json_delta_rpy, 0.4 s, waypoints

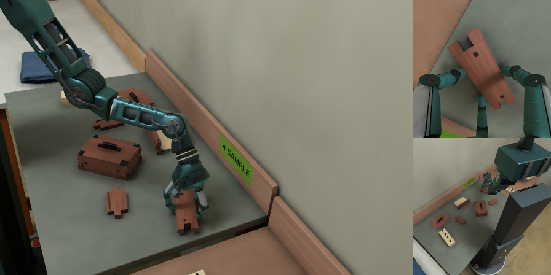R 556 -205 29, 4 0 -100, -57 82 -2, 72, tips 0 -42 152, 42 24 153, -37 21 152. Base. Camera 513 -1072 860, 7 82 -56, 100 -4 7

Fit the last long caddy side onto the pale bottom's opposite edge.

{"arm": {"position": {"x": -8.1, "y": 14.4, "z": 17.0}, "rotation": {"roll": 3.9, "pitch": -9.2, "yaw": -33.9}, "grip": 0.38, "thumb": {"thumb_x": 0.0, "thumb_y": 0.8, "thumb_z": 0.2}, "index": {"index_x": -7.5, "index_y": -4.0, "index_z": -1.0}, "middle": {"middle_x": 1.9, "middle_y": -0.2, "middle_z": -0.4}}, "base": {"forward": 0.1, "left": 0.0, "turn_left": 0.0}}
